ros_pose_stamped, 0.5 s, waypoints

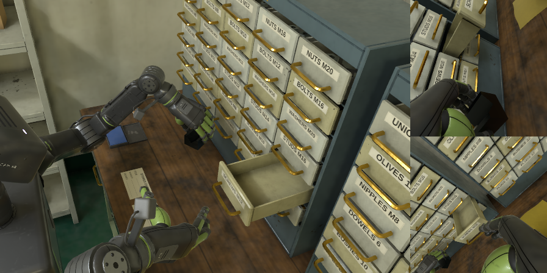R 322 -118 1293, 33 91 -26, 81 -42 -42, 96, tips 15 -12 123, 21 106 124, 4 106 125, -13 107 122, -28 104 102. L 545 278 1072, 39 12 -91, -48 87 -9, 44, tips 18 -22 124, 22 -80 125, 5 -80 125, -12 -81 122, -28 -76 109. Camera 162 -530 1833, 34 68 -65, 91 -41 6
right_pose: {position: {x: 0.3224, y: -0.1185, z: 1.2925}, orientation: {x: -0.736, y: -0.300, z: -0.408, w: 0.450}}
right_gripper: {position: 0.0960}
right_thumb: {thumb_x: 0.0149, thumb_y: -0.0120, thumb_z: 0.1231}
right_index: {index_x: 0.0211, index_y: 0.1056, index_z: 0.1242}
right_middle: {middle_x: 0.0039, middle_y: 0.1063, middle_z: 0.1253}
right_ring: {ring_x: -0.0126, ring_y: 0.1067, ring_z: 0.1216}
right_little: {little_x: -0.0282, little_y: 0.1043, little_z: 0.1022}
left_pose: {position: {x: 0.5447, y: 0.2780, z: 1.0722}, orientation: {x: -0.255, y: 0.945, z: 0.009, w: 0.207}}
left_gripper: {position: 0.0435}
left_thumb: {thumb_x: 0.0175, thumb_y: -0.0216, thumb_z: 0.1243}
left_index: {index_x: 0.0217, index_y: -0.0800, index_z: 0.1255}
left_middle: {middle_x: 0.0046, middle_y: -0.0803, middle_z: 0.1252}
left_ring: {ring_x: -0.0119, ring_y: -0.0807, ring_z: 0.1216}
left_little: {little_x: -0.0279, little_y: -0.0757, little_z: 0.1092}

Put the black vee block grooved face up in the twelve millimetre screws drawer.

right_pose: {position: {x: 0.3216, y: -0.1183, z: 1.2928}, orientation: {x: -0.735, y: -0.300, z: -0.408, w: 0.450}}
left_pose: {position: {x: 0.5578, y: 0.1848, z: 1.1622}, orientation: {x: -0.160, y: 0.965, z: -0.014, w: 0.208}}
left_gripper: {position: 0.0291}
left_thumb: {thumb_x: 0.0176, thumb_y: -0.0656, thumb_z: 0.1043}
left_index: {index_x: 0.0206, index_y: -0.0513, index_z: 0.1184}
left_middle: {middle_x: 0.0048, middle_y: -0.0653, middle_z: 0.1213}
left_ring: {ring_x: -0.0121, ring_y: -0.0750, ring_z: 0.1208}
left_little: {little_x: -0.0278, little_y: -0.0756, little_z: 0.1092}
